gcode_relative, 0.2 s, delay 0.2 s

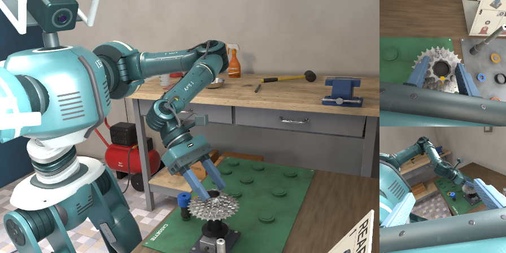R 266 -289 389, 32 93 -19, 94 -34 -6, 110. L 488 -33 146, 68 -18 -71, -25 -97 1, 49. Base. Camera 792 -633 536, -47 82 -33, 88 48 -7

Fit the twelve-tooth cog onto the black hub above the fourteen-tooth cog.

T2 G91 G1 X0.0 Y0.0 Z0.0 A0.0 B0.0 C0.0 S63.6
